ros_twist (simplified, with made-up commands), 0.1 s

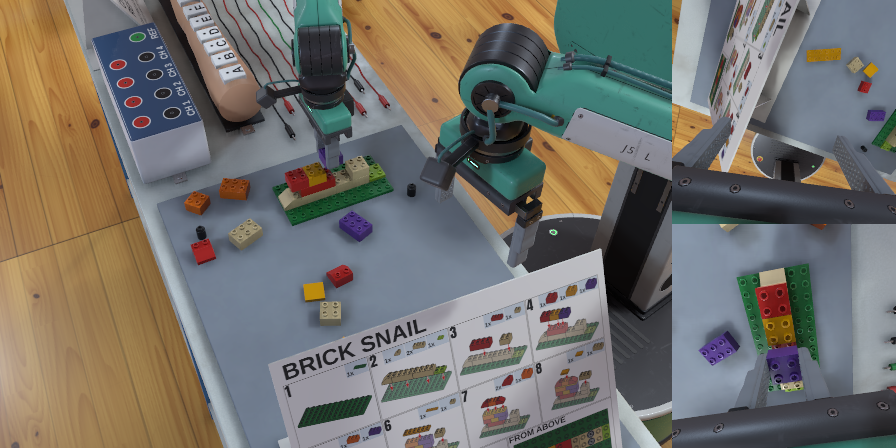R 534 -262 103, 0 1 -100, -21 -98 -1, 31. L 601 148 347, 1 0 -100, 0 -100 0, 110. Base. Camera 1057 545 1020, -36 -55 -75, -81 58 -3

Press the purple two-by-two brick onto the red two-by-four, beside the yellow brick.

right_twist: {linear: {x: 0.000, y: 0.000, z: 0.000}, angular: {x: 0.00, y: 0.00, z: 0.00}}
right_gripper: {position: 0.000}
left_twist: {linear: {x: 0.000, y: 0.000, z: 0.000}, angular: {x: 0.00, y: 0.00, z: 0.00}}
left_gripper: {position: 0.110}
cmd_vel: {linear: {x: 0.000, y: 0.000}, angular: {z: 0.00}}
